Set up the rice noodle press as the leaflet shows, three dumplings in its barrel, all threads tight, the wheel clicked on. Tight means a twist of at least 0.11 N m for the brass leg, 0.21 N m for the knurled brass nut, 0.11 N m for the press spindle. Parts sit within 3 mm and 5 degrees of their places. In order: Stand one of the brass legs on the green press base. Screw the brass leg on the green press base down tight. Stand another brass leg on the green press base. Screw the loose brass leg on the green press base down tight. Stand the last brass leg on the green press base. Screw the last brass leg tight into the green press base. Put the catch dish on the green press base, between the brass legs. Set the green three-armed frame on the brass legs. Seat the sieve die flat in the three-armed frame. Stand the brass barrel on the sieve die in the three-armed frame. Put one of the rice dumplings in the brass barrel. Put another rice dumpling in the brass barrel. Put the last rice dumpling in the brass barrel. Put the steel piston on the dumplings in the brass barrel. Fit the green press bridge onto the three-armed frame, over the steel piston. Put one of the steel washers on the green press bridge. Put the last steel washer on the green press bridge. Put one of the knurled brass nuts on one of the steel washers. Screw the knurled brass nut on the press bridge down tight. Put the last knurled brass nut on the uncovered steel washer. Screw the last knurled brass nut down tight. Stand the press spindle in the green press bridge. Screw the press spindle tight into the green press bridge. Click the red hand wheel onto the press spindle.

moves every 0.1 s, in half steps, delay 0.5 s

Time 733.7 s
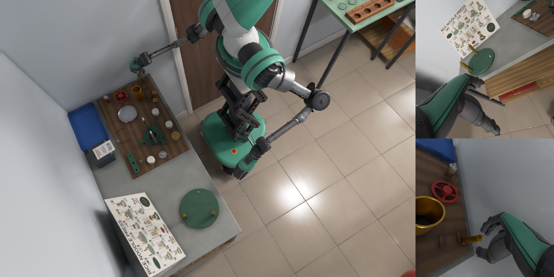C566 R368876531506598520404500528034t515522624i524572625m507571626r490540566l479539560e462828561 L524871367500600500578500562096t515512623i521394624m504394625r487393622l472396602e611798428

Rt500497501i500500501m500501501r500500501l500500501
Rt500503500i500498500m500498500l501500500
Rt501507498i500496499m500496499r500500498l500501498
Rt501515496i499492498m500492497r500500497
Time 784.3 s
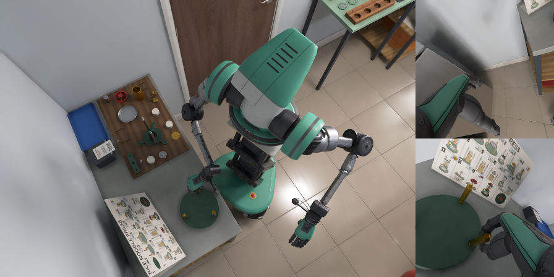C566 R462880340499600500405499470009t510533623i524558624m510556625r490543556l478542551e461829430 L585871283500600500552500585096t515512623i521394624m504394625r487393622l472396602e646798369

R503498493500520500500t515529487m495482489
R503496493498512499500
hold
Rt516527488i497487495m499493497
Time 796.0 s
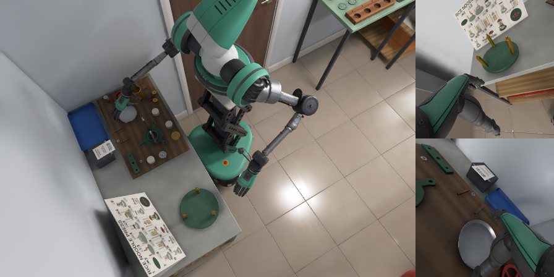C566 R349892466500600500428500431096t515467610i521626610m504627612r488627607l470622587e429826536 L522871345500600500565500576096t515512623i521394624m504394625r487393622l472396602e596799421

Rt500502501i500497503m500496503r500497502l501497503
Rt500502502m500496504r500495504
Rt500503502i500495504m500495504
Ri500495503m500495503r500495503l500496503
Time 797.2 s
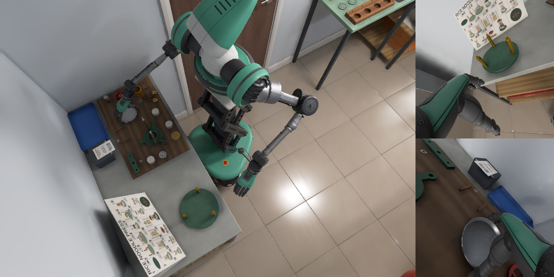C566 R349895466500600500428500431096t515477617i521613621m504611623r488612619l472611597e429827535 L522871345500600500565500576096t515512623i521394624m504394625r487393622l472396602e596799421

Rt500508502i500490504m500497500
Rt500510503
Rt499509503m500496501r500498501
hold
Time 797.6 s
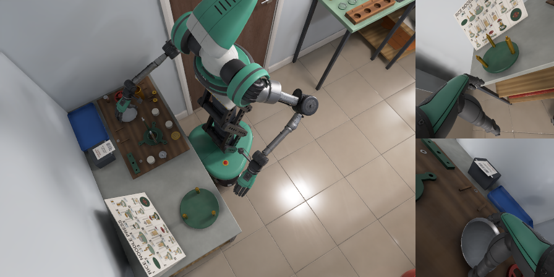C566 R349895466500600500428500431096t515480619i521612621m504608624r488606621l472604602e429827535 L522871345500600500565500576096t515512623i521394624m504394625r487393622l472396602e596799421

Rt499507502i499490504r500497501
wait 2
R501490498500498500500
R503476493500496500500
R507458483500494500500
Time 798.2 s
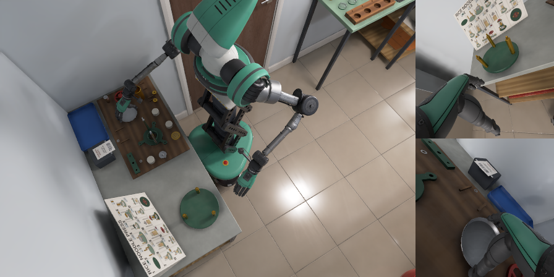C566 R349895466500600500428500431096t515482620i521611622m504608624r488604622l472602603e429827535 L522871345500600500565500576096t515512623i521394624m504394625r487393622l472396602e596798421

R513442475500490500500t498506501r500498500
R516426466500484500500
R522416457500482500500
R525412450501480498500
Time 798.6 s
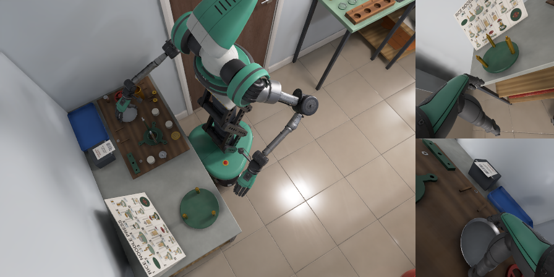C566 R350892465500600500429500429096t516482620i521612622m503608625r487604622l472602603e429826536 L522871345500600500565500576096t515512623i521394624m504394625r487393622l472396602e596799421

R526410448499478497500
R526410448498476499500
R527412446500476500500
R528418442501476498500
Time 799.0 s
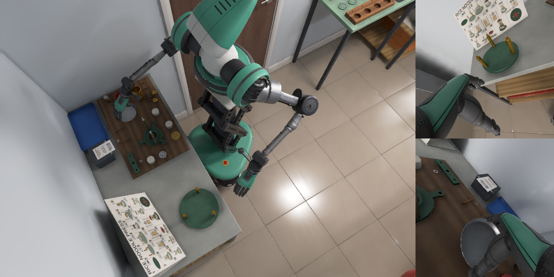C566 R353877458499600500437500422096t515481619i521611622m503608625r487603621l472602603e426824538 L522871345500600500565500576096t515512623i521394624m504394625r487393622l472396602e596798421

R529430441499474497500t497507502m502496500r501498501
R533446436498472499500
R535460432500470500500
R533476436500470500500
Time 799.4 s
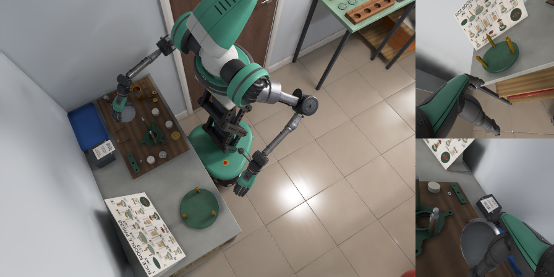C566 R359858447499600500451500413096t515481619i521611622m503608625r487603621l472602603e420821536 L522871345500600500565500576096t515512623i521394624m504394625r487393622l472396602e596799421

R530488443498474499500
R525496454499480497500
R516498468500486500500t500506502i498490503
R509498484
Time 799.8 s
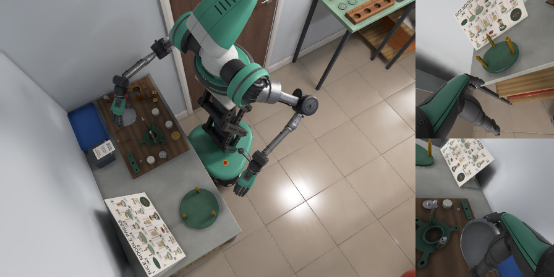C566 R367846434500600500471500404096t514481619i522611622m504608624r488604622l472602603e413819527 L522871345500600500565500576096t515512623i521394624m504394625r487393622l472396602e596799421

hold
R500498500498500499500
hold
hold
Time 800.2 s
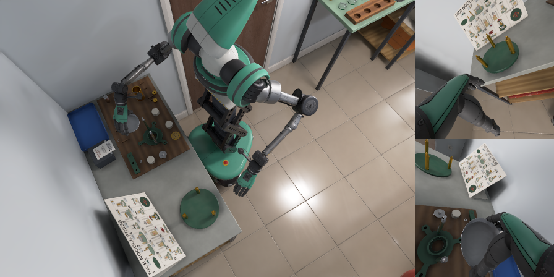C566 R372844423500600500487500401096t514481619i522611622m504608624r488604622l472602603e410819519 L522871345500600500565500576096t515512623i521394624m504394625r487393622l472396602e596799421

R500500500
B500504503
B500512508
B501520514
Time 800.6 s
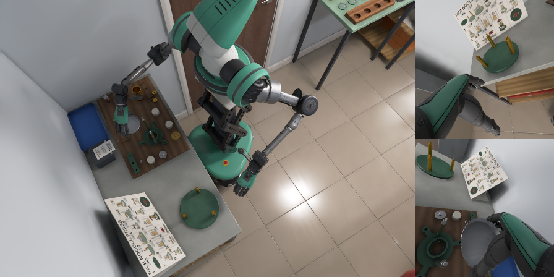C566 R372844423500600500487500401096t515480619i521610622m504608624r488603622l472602603e410819519 L522871345500600500565500576096t515512623i521394624m504394625r487393622l472396602e596799421

B501527520
B501535525
B501541528
B501546532
B500549535
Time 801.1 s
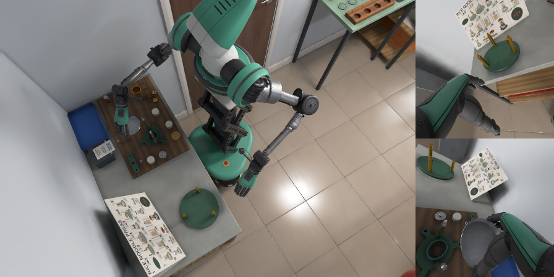C566 R374845419500600499489499401096t515480619i521610622m504608624r488603622l472602603e412819513 L525870344500600499564500577096t515512623i521394624m504394625r487393622l472396602e600799420

R502498501 B500551537
B501552537
B501552536
B501550535
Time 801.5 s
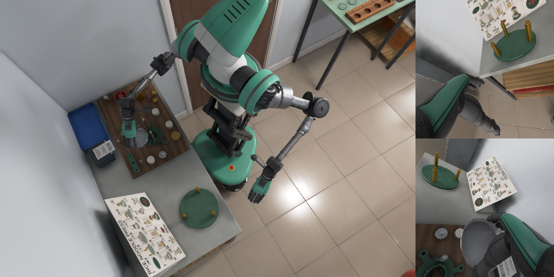C566 R389844396500600500497500400096t515480619i521610622m504608624r488603622l472602603e420819492 L546871333500600500558500582096t515512623i521394624m504394625r487393622l472396602e614799415

B501546533
B501542530
B500536525
B500529520
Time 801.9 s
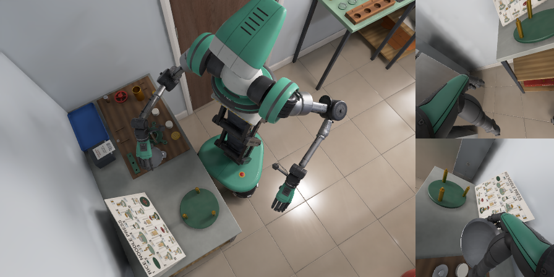C566 R413844368500600500508500400096t515480619i521610622m504608624r488603622l472602603e432819466 L575871323500600500548500588096t515512623i521394624m504394625r487393622l472396602e634798412

B501521515
B501513510
hold
Rt500506501m500496501r500499500
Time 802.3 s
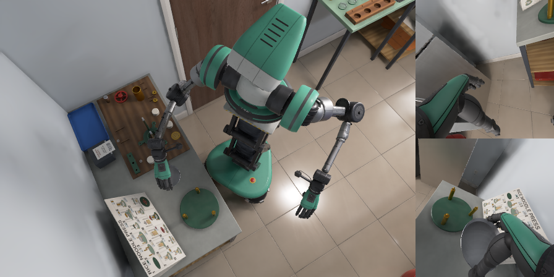C566 R436844345500600500518500402096t515480619i521610622m504608624r488603622l472602603e444819446 L602871316500600500539500592096t515512623i521394624m504394625r487393622l472396602e651798410

hold
hold
hold
R505500498
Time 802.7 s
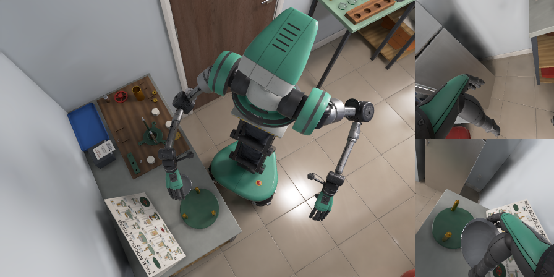C566 R446844336500600500521500402096t515480619i521610622m504608624r488603622l472602603e449819440 L613871314500600500536500593096t515512623i521394624m504394625r487393622l472396602e656798410

R510508491500494500500
R518518484500488500500
R529530473500482500500
R541538463500476500500
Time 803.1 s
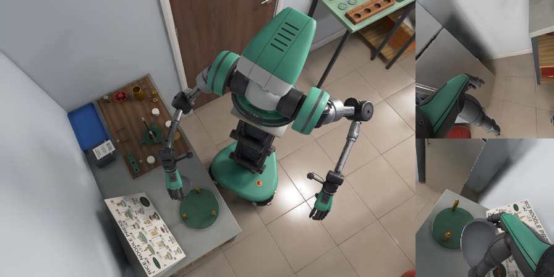C566 R445844337500600500521500402096t516481619i521610622m504607625r488603622l472602603e449819440 L612871314500600500536500593096t515512623i521394624m504394625r487393622l472396602e656798410

R554548453500472500500
R558556448500468500500
R553562455500470500500t498506502r501498500
R543562464499476502500
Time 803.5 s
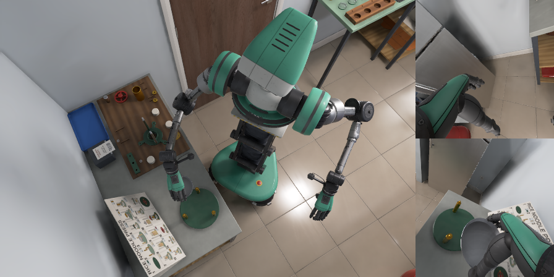C566 R448847334500600500527500404096t516481619i521610622m504607625r488603622l472602603e450820436 L612871314500600500536500593096t515512623i521394624m504394625r487393622l472396602e656799410

R530566475499482502500
R520568484500488500500
R509572493
R503570499
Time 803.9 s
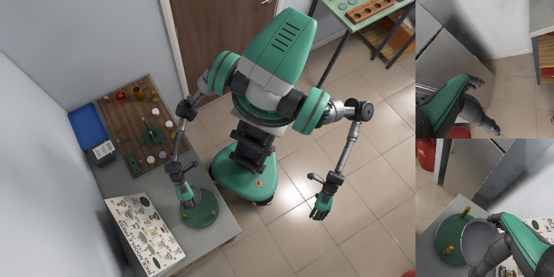C566 R459859324500600501548500412096t516481619i521610622m504607625r488603622l472602603e455820425 L612871314500600500536500593096t515512623i521394624m504394625r487393622l472396602e656799410

R501564503497500501500
R499554502
R499542502
R499528502
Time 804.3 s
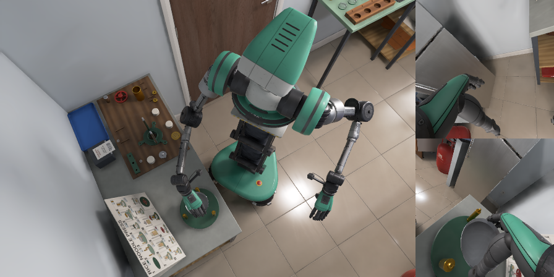C566 R466873319500600501559501419096t515480619i521610622m504607625r488603621l472602603e461821419 L612871314500600500536500593096t515512623i521394624m504394625r487393622l472396602e656799410

R499514502
hold
hold
hold
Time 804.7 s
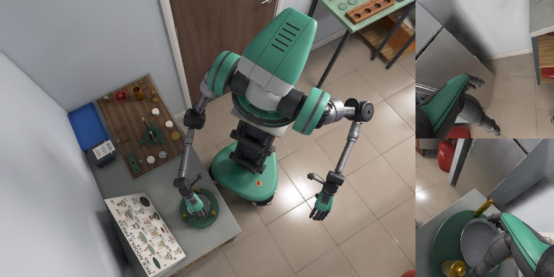C566 R466887319500600500559500419096t515480619i521610622m504607625r488603621l472602603e464823417 L612871314500600500536500593096t515512623i521394624m504394625r487393622l472396602e656799410

hold
hold
hold
R502500496
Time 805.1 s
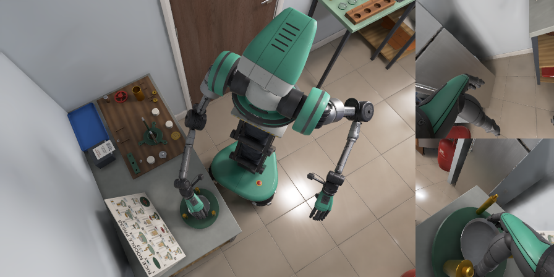C566 R466890319500600500558500419096t515480619i521610622m504607625r488603621l472602603e464823417 L612871314500600500536500593096t515512623i521394624m504394625r487393622l472396602e656798410

R502504494
R505506493
R502508494
R502506496
R501504498
R500504500
R500502500t498504501i499494502m501497501r500498501
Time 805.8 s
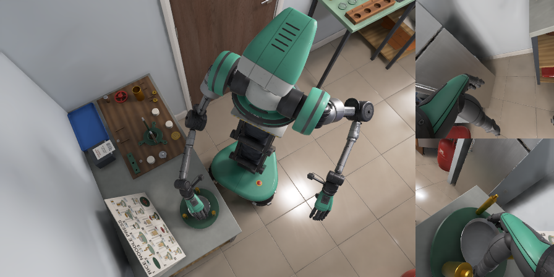C566 R466891318500600500559500419096t515480619i521610622m504607625r488603621l472602603e465822416 L612871314500600500536500593096t515512623i521394624m504394625r487393622l472396602e656799410

Rt499501500i500498500m500499500r500499500
R500498500t500499500i500501500m500501500r500501500
Rt500499499i500502499m500502499r500502500l500502499
R500498500t500499499i500502499m500502499r500503500l500503498
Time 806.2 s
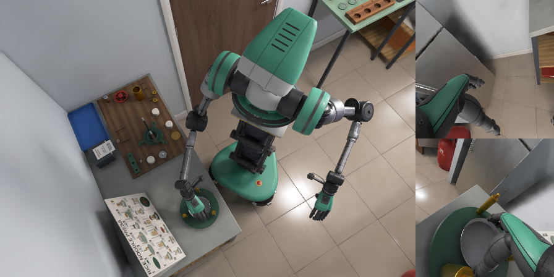C566 R466892318500600500558500419096t515480619i521610622m504607625r488603621l472602603e466822414 L612871314500600500536500593096t515512623i521394624m504394625r487393622l472396602e656799410

Rt499498499i500502498m500503498r500503500l500503498
Rt500495497i500510493m500507495r500507497l500507495
Rt500492495i500510491m500510493r500513493l500510493
Rt498495496i500511490r500512492l500510492
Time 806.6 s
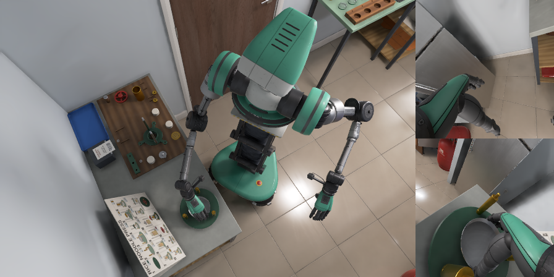C566 R467892317500600500558500419096t515478618i521612621m504609624r488604622l472603603e466822414 L612871314500600500536500593096t515512623i521394624m504394625r487393622l472396602e656799410

Rt500500499i500504495m500505497r500509494
R499500502t501503501i500501499l500503497
Ri500498503
R500500500t501501501i500498502
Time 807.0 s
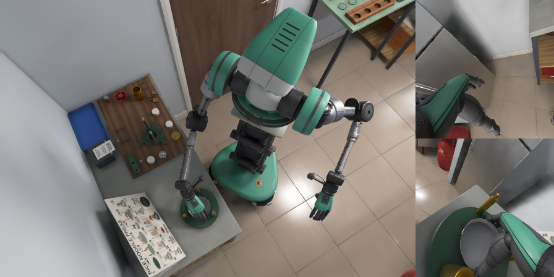C566 R467892317500600500559500419096t515473615i521618619m504615620r488612619l472610598e466822414 L612871314500600500536500593096t515512623i521394624m504394625r487393622l472396602e656799410

hold
hold
R500486500
R500470500
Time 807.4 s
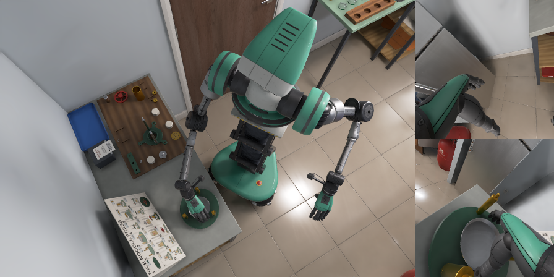C566 R466892318500600500558500419096t515474615i521621614m504620617r488620613l472614595e466822415 L612871314500600500536500593096t515512623i521394624m504394625r487393622l472396602e656799410

R500464500
R500468500
R500482500
R500494500
hold
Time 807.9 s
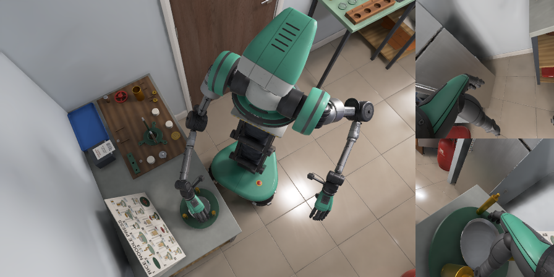C566 R467890317500600500558500419096t515474615i521620616m504620617r488621613l472615594e465822416 L612871314500600500536500593096t515512623i521394624m504394625r487393622l472396602e656799410

hold
hold
hold
hold
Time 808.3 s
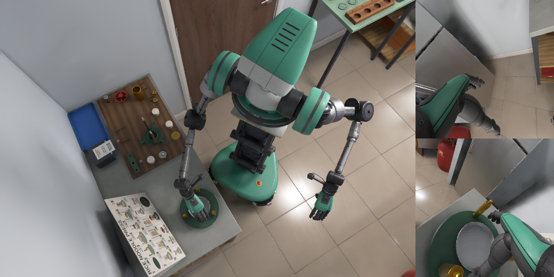C566 R466884318500600500558500419096t515474615i521620616m504620617r488621613l472615594e464822417 L612871314500600500536500593096t515512623i521394624m504394625r487393622l472396602e656798410

R503498499
hold
R500500500
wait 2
Rt500501501i500498502
Rt500505504i500494505m500496503r500498502l499502499
Rt500510506i500489507m500491506r500493505l499498502
Rt501512507i500488507m500488508r500489507l500493505
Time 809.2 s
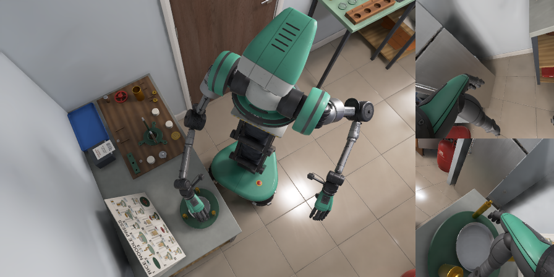C566 R467884317500600500558500419096t515474615i521620616m504620617r488621613l472615594e464822417 L612871314500600500536500593096t515512623i521394624m504394625r487393622l472396602e656799410

Rt503509505m500490506r500490506l499494505
Rt500505502r500492504l500494504
Rr500496502l500496503
Rl501496503
R500496500t499505502i500493502m500497500r500496500l501495503 L498500499t500498501i500502501m500503500r500503500l500502501
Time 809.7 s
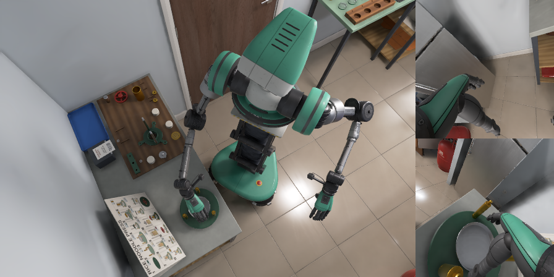C566 R467884317500600500558500419096t515482621i521610622m504612622r488614617l471613596e464822417 L612871314500600500536500593096t515512623i521394624m504394625r487393622l472396602e656799410

R499484502500502500500t500510502i500487502m500491500r500491500l501492505 L485498494t500492501i500508501m500508500r500508500l500506503e487522501
R496470505t500515501i500485501m500488500r500487500l500491505 L470496490t500489501i500511501m500512500r500512500l500508504e474542500
R492452510500506500500t500513501i500489500m500488500r500487500 L451494482500498500500t500488500i500513500m500512500r500512500e473550487
R487436516500508500500t500510500i500491500m500488500r500487500l500493503 L434496477t500488500i500511500m500512500r500512500l500504502
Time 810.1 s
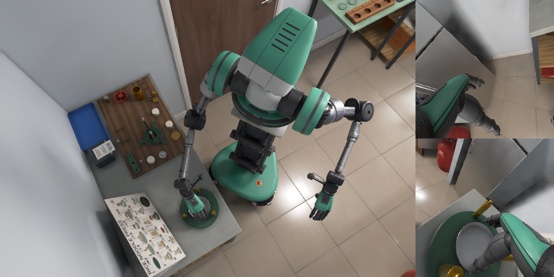C566 R467884317500600500558500419096t515488623i521606624m504607625r488607621l472606601e464822417 L612871314500600500536500593096t515512623i521394624m504394625r487393622l472396602e656799410

R481426525501514498500t500511500i500490500m500488500r500487500l501490503 L416494472500498500500t500487500i500512500m500512500r500512500l501507503
R474422532501520498500t500511500i500490500m500488500r500488500l501490502 L406490470500496500500t500486500i500512500m500512500r500512500l501512503
R466430546501524498500t500510500i500490500m500488500r500488500l500490501 L401490472t500487500i500512500m500512500r500512500l500516502
R458440554501528498500t500509500i500490500m500488500r500490500l500489500 L398490475498498499500t500489500i500511500m500512500r500512500l500513500
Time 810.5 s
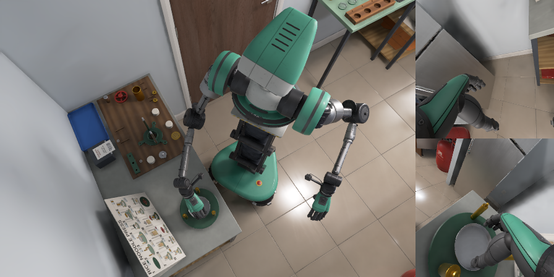C566 R466878319500600500557500418076t515502625i521590626m504595625r488594621l472597606e462822419 L606871312500600500535500594080t515501624i521406625m504405625r488405622l472403606e652806409

R454450559501532498500t500508500i500494500m500495500r500495500l500489500 L396490480498496499500t500497500i500503500m500501500r500506500l500508500
R453456561502532494500t500503500i500496500m500495500r500497500l500495500 L396490485499496502500t501479496i500511498m500505499r500505500l500505500
R454460559505530489500t500503500l500496500 L396490489499498502500t500499500i500502500m500503500r500502500
R456464553504528484500t500503499i500497499 L396490494500498500500t500496499i500504499m500503499
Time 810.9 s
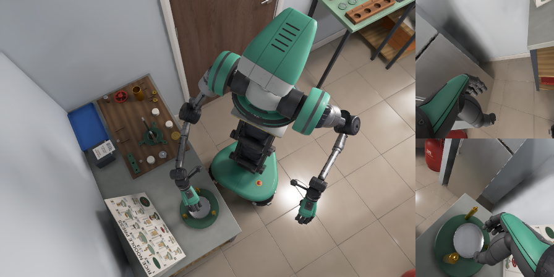C566 R460862326500600499544500410051t515514625i521579626m504580625r488579621l473585609e455822430 L586869306500600500533500594050t515485624i521421625m504420625r488420622l473416610e644818398

R459470546504526480500t500502500i500499500 L396490500500496500500t501483495i500511498m500508499l500501500
R463474541504524476500 L396490505499496502500t500503501i500498500m500501500
R468476536502520475500i500501500 L397490509499496502500i500496501
R474480530501516477500 L396490515500496500500t499514503m500497501
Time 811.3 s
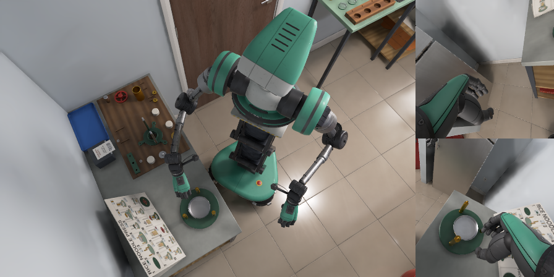C566 R450852339504600500522499402037t515520625i521572626m504572625r488572621l473576609e451821443 L564867302500600500531500595026t516470623i521431625m504427625r488428622l473425609e631828386

R480486522503512482500 L398490522
R485490515503508488500 L400490528500498500500e431504478
R492494508500504494500 L402488533499496502500e447496461
L407488537499496502500e457488447
